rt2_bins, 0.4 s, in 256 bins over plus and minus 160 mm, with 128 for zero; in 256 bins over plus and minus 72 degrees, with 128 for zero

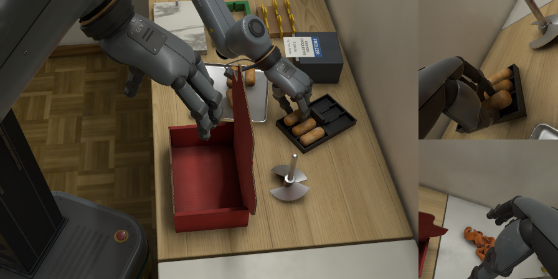R 493 -103 1276, 0 0 -100, 100 0 0, 96, tips 17 -13 122, 29 106 123, 6 107 125, -18 107 121. L 609 308 858, 27 3 -96, -92 30 -25, 11, tips 16 -28 123, 25 -66 125, 6 -45 63, -14 -43 56. Base. Camera 703 -508 1774, -22 57 -79, 93 35 -1

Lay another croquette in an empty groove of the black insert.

0 128 128 128 128 128 128 0 128 128 128 128 128 128 128 128 128 128 128 128 128 131 134 128 128 128 208 128 131 128 128 127 128 128 128 128 128 128 128 128 128 128
